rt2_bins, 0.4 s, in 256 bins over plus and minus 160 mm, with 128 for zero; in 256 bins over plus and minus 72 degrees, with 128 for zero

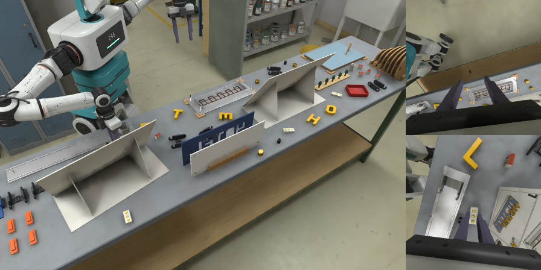R 291 -327 35, 0 0 -100, 89 -45 0, 21. L 373 296 242, 14 -15 -98, 74 67 0, 64. Base. Camera 933 -989 940, -24 66 -71, 94 33 -1

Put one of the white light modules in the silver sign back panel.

0 128 128 173 128 128 128 255 128 128 128 128 128 128 127 128 128 128
